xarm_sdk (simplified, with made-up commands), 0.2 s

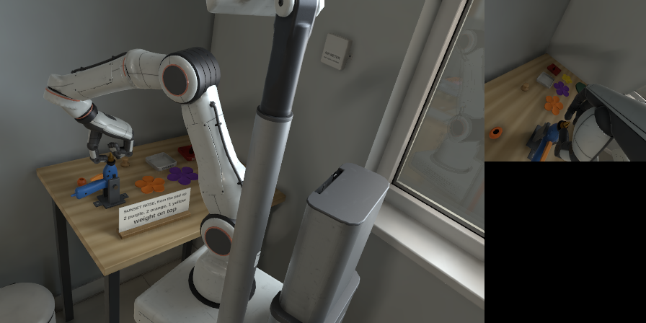R 576 -87 156, -1 0 -100, -28 -96 0, 10, tips 24 45 155, 25 90 157, 9 61 105, -14 56 93, -30 56 84. Base. Camera -293 641 859, 42 -75 -50, -81 -56 16
arm.set_servo_cartesian([575.7, -86.8, 155.8, 179.8, 0.6, -16.0])
arm.set_gripper_position(60)
arm.move_thumb(24.0, 44.6, 154.7)
arm.move_index(24.6, 90.0, 156.7)
arm.move_middle(8.5, 61.1, 105.0)
arm.move_ring(-13.9, 56.4, 92.7)
arm.move_little(-30.4, 56.2, 83.7)
base.move(0.0, 0.0, 0.0)

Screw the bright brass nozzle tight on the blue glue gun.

arm.set_servo_cartesian([576.4, -88.8, 156.1, 179.8, 0.6, 9.5])
arm.set_gripper_position(59)
arm.move_thumb(23.9, 44.2, 154.8)
arm.move_index(24.5, 89.2, 155.8)
arm.move_middle(8.3, 61.4, 105.1)
arm.move_ring(-13.9, 56.4, 93.0)
arm.move_little(-29.5, 55.5, 84.7)
base.move(-0.1, 0.2, 0.0)
